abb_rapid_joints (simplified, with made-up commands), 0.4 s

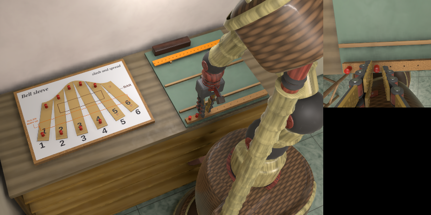R joints 13 -15 44 126 0 25 4, 326 -71 60, 0 0 -100, -29 -96 0, 19. Torso joints 31. Base. Camera -182 636 1291, 42 -39 -82, -66 -75 3
MoveAbsJ [13.5,-14.5,44.1,125.5,-0.1,24.8,3.7], v10, fine, tool0;
g_MoveTo 19.2;
Set_torso [30.8];
Set_base [0.0,0.0,0.0];

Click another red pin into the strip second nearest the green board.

MoveAbsJ [13.5,-13.5,45.2,125.0,-0.1,22.9,3.6], v30, fine, tool0;
Set_base [0.1,0.1,0.0];
